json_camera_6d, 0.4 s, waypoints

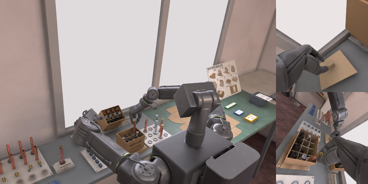R -20 174 1395, -8 88 47, -96 6 -27, 2, tips 14 29 104, 14 49 106, 5 38 53, -8 36 47, -18 35 42. L -327 228 1424, -14 84 53, 67 47 -57, 9, tips 13 -24 105, 13 -54 106, 6 -36 63, -8 -34 56, -18 -33 51. Base. Camera 952, 8 -88 -46
{"right": {"position": [-0.020, 0.174, 1.395], "rotation": [0.271, 0.469, -0.841, -0.960, 0.063, -0.274], "gripper": 0.002, "thumb": [0.014, 0.029, 0.104], "index": [0.014, 0.049, 0.106], "middle": [0.005, 0.038, 0.053], "ring": [-0.008, 0.036, 0.047], "little": [-0.018, 0.035, 0.042]}, "left": {"position": [-0.327, 0.228, 1.424], "rotation": [0.729, -0.274, 0.627, 0.670, 0.472, -0.573], "gripper": 0.009, "thumb": [0.013, -0.024, 0.105], "index": [0.013, -0.054, 0.106], "middle": [0.006, -0.036, 0.063], "ring": [-0.008, -0.034, 0.056], "little": [-0.018, -0.033, 0.051]}, "base": [0.000, 0.000, 0.000]}

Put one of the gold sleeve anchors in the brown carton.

{"right": {"position": [-0.025, 0.195, 1.399], "rotation": [0.269, 0.502, -0.822, -0.963, 0.128, -0.237], "gripper": 0.000, "thumb": [0.016, 0.039, 0.101], "index": [0.015, 0.039, 0.101], "middle": [0.005, 0.038, 0.053], "ring": [-0.008, 0.036, 0.047], "little": [-0.018, 0.035, 0.042]}, "left": {"position": [-0.327, 0.229, 1.424], "rotation": [0.729, -0.274, 0.627, 0.670, 0.473, -0.573], "gripper": 0.009, "thumb": [0.013, -0.024, 0.105], "index": [0.012, -0.054, 0.106], "middle": [0.006, -0.036, 0.063], "ring": [-0.009, -0.034, 0.055], "little": [-0.018, -0.033, 0.051]}, "base": [0.000, 0.000, 0.000]}
